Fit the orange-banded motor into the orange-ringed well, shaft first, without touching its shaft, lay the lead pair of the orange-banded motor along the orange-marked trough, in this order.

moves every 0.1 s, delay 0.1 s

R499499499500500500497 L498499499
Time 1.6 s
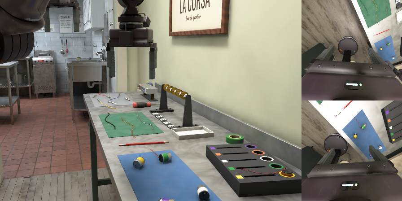C511 R487524452500600500594500466110e475444377 L422491514500600500594500467110e351433458

R503501497500501500500
R510504495501502499490
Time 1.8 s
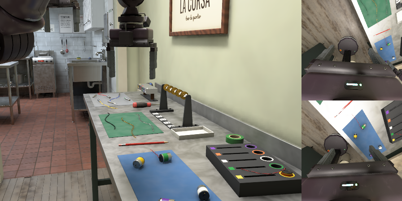C511 R488524452500600500594500466110e475444377 L422491514500600500594500467110e351433458

R522509491502504498500
R534515486503506498492
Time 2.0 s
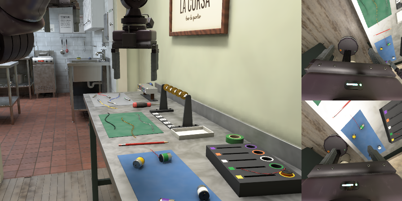C511 R493526450501600501593499463100e477446375 L422491514500600500594500467110e351433458

R541518484504507497500e502507490
R544519482504508497491e498502492
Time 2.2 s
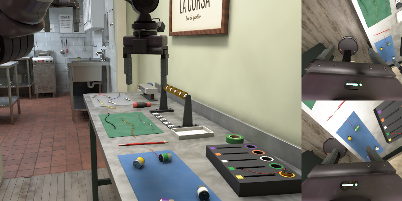C511 R502531447502600504591499458092e477448372 L422491514500600500594500467110e351433458

R545518481504508496500e503506494
R546519482504508496492e508511495
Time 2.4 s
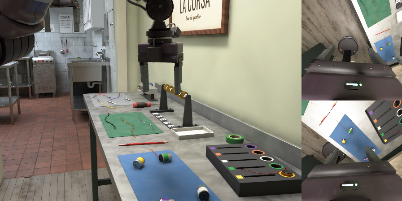C511 R513535443505600507588499453083e478449370 L422491514500600500594500467110e351433458

R546520482504508496500e509513497
R547520481504508496492e509513498
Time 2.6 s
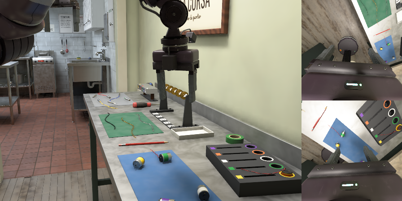C511 R523540439508599509585498447075e479452369 L422491514500600500594500467110e351433458

R547519481504508497500
R546518482504508497492
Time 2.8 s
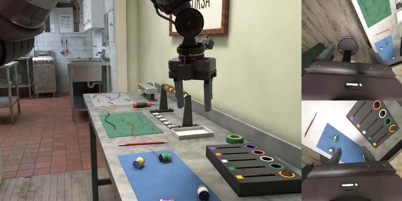C511 R534545435510599512581499442067e481455369 L422491514500600500594500467110e351433458

R546519482504508496500
R546519482504508496491
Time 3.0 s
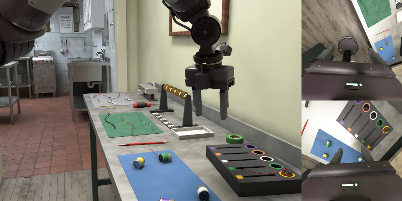C511 R545549431513598514578499437059e484459369 L422491514500600500594500467110e351433458

R547519481504509496500
R547519482504509496492
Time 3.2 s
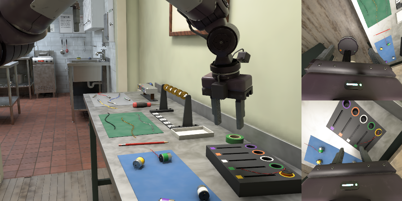C511 R555554427516597516573499432050e487463369 L422491514500600500594500467110e351433458

R545520483504508496500e515522510
R542520483504508497500e514523511
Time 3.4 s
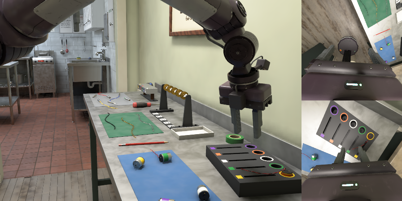C511 R566559423520596518569499428041e490468371 L422491514500600500594500467110e351433458

R538519485503506497500
R533518487502503498500
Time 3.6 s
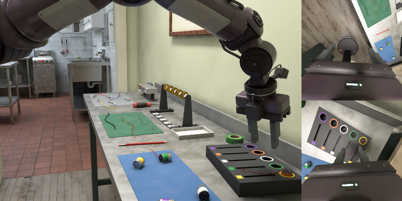C511 R575563420522596519565500424041e493473374 L422491514500600500594500467110e351433458

R526515489501502498500
R519512490
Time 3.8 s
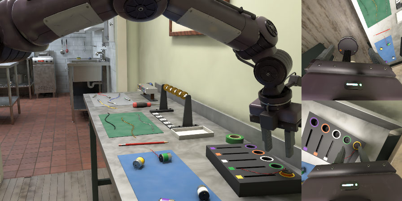C511 R581567418523595519564500424041e496479377 L422491514500600500594500467110e351433458

R510507494501501499500
hold
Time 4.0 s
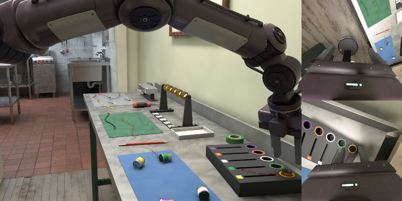C511 R585570416523595520564500423041e497481379 L422491514500600500594500467110e351433458

hold
hold
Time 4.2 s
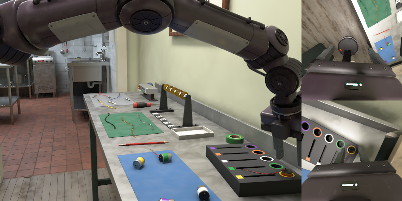C511 R585570416524595520564500423041e497481379 L422491514500600500594500467110e351433458

hold
hold
R496503498
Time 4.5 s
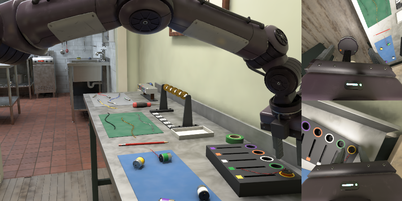C511 R585569416524595520564500423041e497481379 L422491514500600500594500467110e351433458

R495508498
R495511498
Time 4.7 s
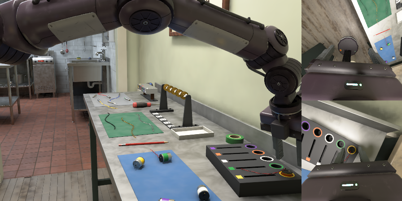C511 R584571416524595520564500423041e497482379 L422491514500600500594500467110e351433458

R496510498
R496509499
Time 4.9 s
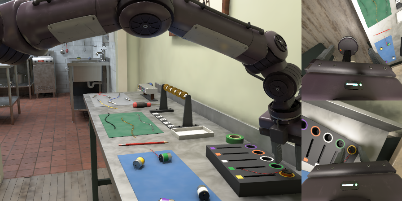C511 R584574416524595520564500423041e497484379 L422491514500600500594500467110e351433458

R496508499
hold
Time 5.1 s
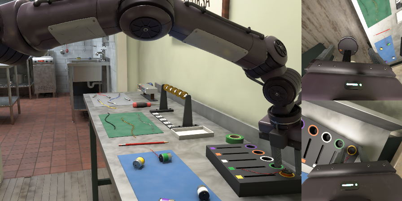C511 R584576417524595520564500423041e498485379 L422491514500600500594500467110e351433458

R497499498
R497498498500500500460
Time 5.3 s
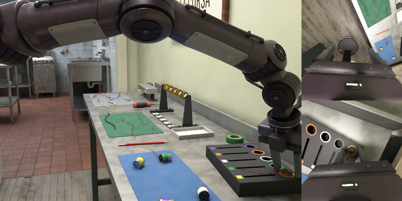C511 R584577416524595520564500423041e498485379 L422491514500600500594500467110e351433458

R496498498500500500460
R496498499500500500460
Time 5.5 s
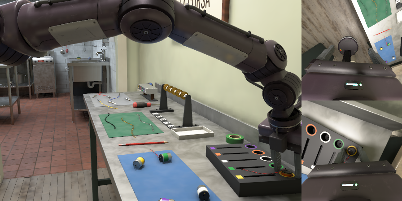C511 R584577416524595520564500423041e498485379 L422491514500600500594500467110e351433458

hold
R497498498500500499463
